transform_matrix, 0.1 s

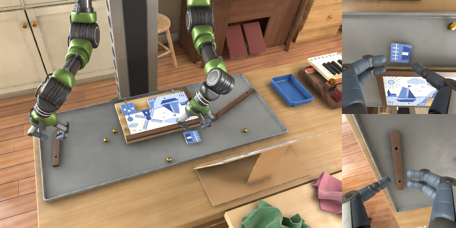R 509 -477 830, 0 3 -100, 15 99 3, 30, tips 0 -24 129, 12 23 130, -12 23 131. L 628 43 832, 1 1 -100, -9 -100 -1, 50, tips 0 34 131, 12 -33 132, -12 -33 132. Base. Camera 1275 -333 1704, -63 26 -73, 35 94 4
right matrix: -0.989 0.148 0.004 0.509 0.148 0.988 0.035 -0.477 0.002 0.035 -0.999 0.830; gripper: 0.030; thumb: 0.000 -0.024 0.129; index: 0.012 0.023 0.130; middle: -0.012 0.023 0.131
left matrix: 0.996 -0.093 0.006 0.628 -0.093 -0.996 0.013 0.043 0.005 -0.014 -1.000 0.832; gripper: 0.050; thumb: 0.000 0.034 0.131; index: 0.012 -0.033 0.132; middle: -0.012 -0.033 0.132
base: 0.000 0.000 0.000

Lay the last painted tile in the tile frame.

right matrix: -0.989 0.148 0.003 0.509 0.148 0.988 0.035 -0.477 0.002 0.035 -0.999 0.830; middle: -0.012 0.023 0.130
left matrix: 0.996 -0.093 0.006 0.628 -0.093 -0.996 0.013 0.043 0.005 -0.014 -1.000 0.824; thumb: 0.000 0.034 0.132
